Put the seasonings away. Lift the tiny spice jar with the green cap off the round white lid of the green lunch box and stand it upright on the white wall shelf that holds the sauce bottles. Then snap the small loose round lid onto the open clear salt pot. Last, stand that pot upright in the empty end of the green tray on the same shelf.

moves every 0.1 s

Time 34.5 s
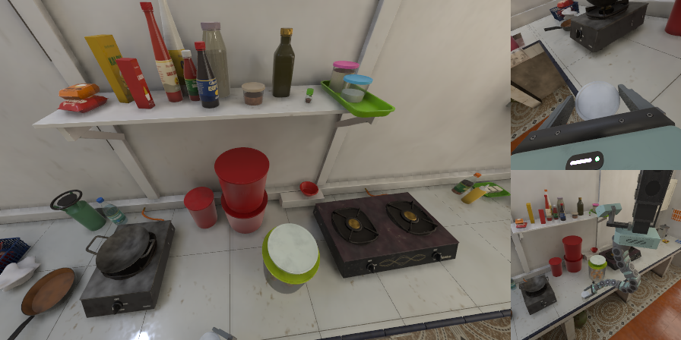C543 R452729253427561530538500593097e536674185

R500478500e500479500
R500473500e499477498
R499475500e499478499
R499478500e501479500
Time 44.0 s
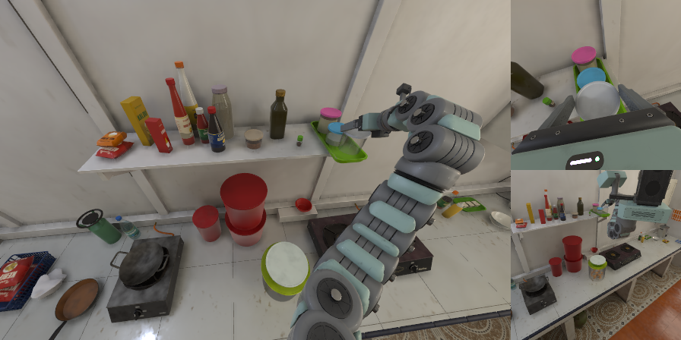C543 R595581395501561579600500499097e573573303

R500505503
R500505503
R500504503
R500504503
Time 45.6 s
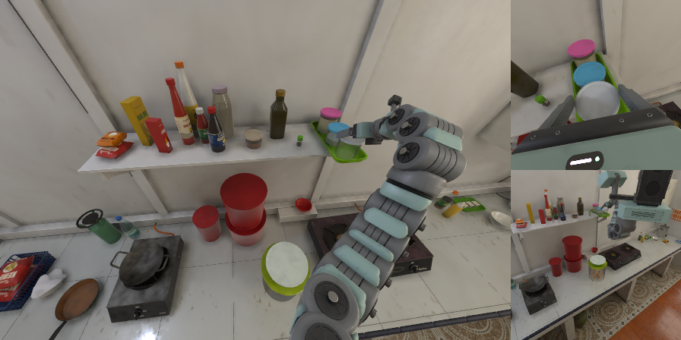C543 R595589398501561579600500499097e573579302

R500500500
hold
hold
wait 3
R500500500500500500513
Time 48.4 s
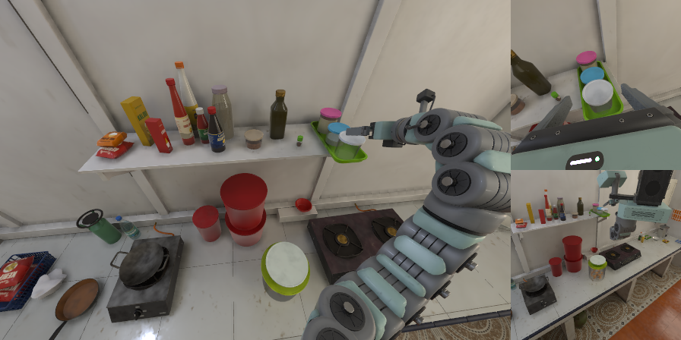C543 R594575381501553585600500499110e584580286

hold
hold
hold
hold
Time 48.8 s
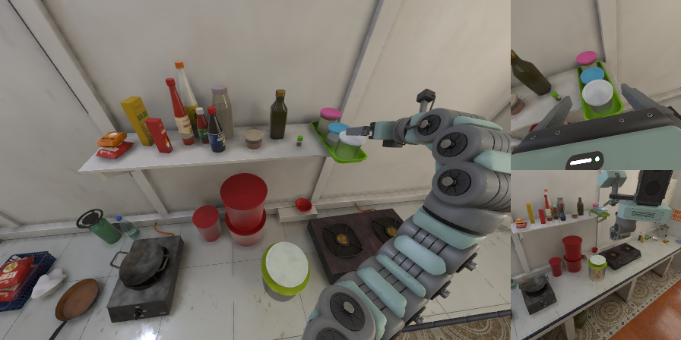C543 R594575381501553585600500499110e584580286

hold
hold
hold
hold
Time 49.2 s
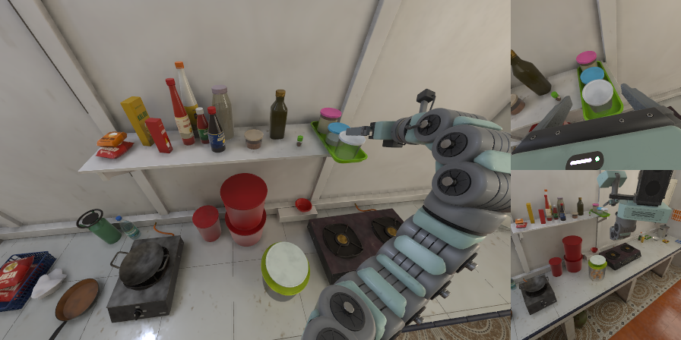C543 R594575381501553585600500499110e584580286

done
